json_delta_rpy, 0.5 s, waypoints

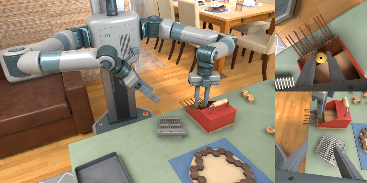R 590 47 174, 1 64 -77, 100 -1 0, 71. L 576 294 46, 0 0 -100, 29 96 0, 29. Camera 1260 -182 653, -81 20 -55, 28 96 -7

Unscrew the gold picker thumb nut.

{"right": {"position": {"x": -0.1, "y": 0.0, "z": 0.0}}, "left": {"position": {"x": 0.1, "y": 0.1, "z": 0.9}, "rotation": {"roll": 0.1, "pitch": 0.1, "yaw": 69.6}, "grip": 0.18}}
